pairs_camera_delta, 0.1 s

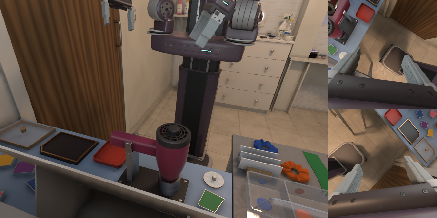R -177 -337 750, 3 100 6, -77 6 -64, 94. L 101 -212 565, -49 76 44, -4 -52 85, 94. Base. Camera 443, 5 -88 -48

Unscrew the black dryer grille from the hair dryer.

R: position x=-8 y=+4 z=-1 rotation rx=+0.2 ry=+0.2 rz=-0.4 | L: position x=-8 y=+2 z=-2 rotation rx=+0.2 ry=+0.3 rz=-0.4 | base forward=+33 left=-25 turn_left=+0.8
